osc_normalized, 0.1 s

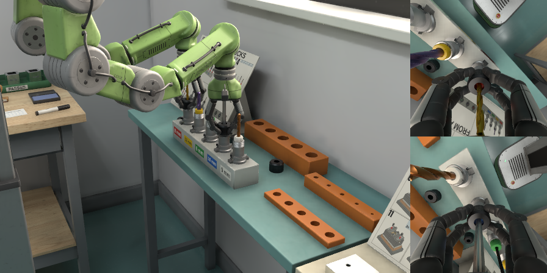R 506 -47 130, 0 0 -100, -89 45 0, 17, tips 18 -16 146, 18 17 146, -18 18 145, -18 -18 146. L 506 198 129, 1 0 -100, -67 74 0, 11, tips 20 13 144, 18 -14 145, -18 -18 145, -18 19 145. Base. Camera -125 -1180 655, 41 82 -39, 89 -45 -1

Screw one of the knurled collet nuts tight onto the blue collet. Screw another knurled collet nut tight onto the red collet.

[-0.002, 0.005, 0.000, 0.000, -0.001, -0.339, 0.97, 0.000, 0.000, 0.000, 0.000, 0.000, -0.007, 0.000, 0.001, -0.006, 0.000, 0.000, 0.000, -0.003, 0.000, 0.000, 0.000, -0.001, -0.353, 1.00, 0.000, 0.000, 0.000, 0.000, 0.000, 0.000, 0.000, 0.000, 0.000, 0.000, 0.000, 0.000, 0.000, 0.000, 0.000]
